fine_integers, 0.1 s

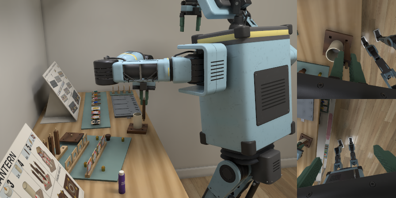R 417 -113 491, 0 0 -100, 0 -100 0, 110. L 386 218 141, 0 0 -100, -67 -74 0, 13. Base. Camera -634 963 578, 76 -57 -31, -60 -80 1
41724,-11304,49071,-31412,13,-45,11000,38558,21809,14136,-29283,11330,-37,1299,0,0,0

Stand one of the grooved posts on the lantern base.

41717,-11324,49062,-31411,13,-42,11000,38518,21900,12636,-29181,11429,-125,8,-14,3,1
